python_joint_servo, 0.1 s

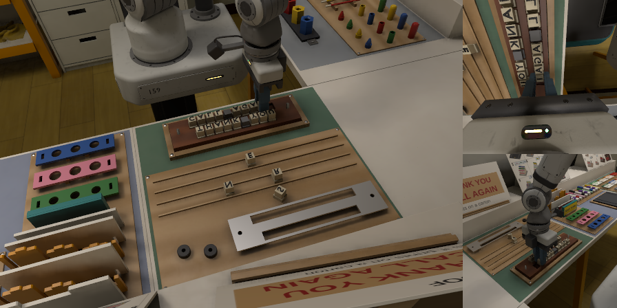R joints -30 14 136 0 29 120, 365 176 837, 0 0 -100, -100 0 0, 16. Torso joints 415. Camera 922 -12 1349, -64 13 -75, 27 96 -6
arm.servo_j([-0.523, 0.249, 2.375, 0.003, 0.514, 2.094])
arm.gripper.move(0.016)
torso.move(0.415)

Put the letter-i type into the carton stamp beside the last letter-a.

arm.servo_j([-0.523, 0.249, 2.376, 0.003, 0.513, 2.095])
arm.gripper.move(0.028)
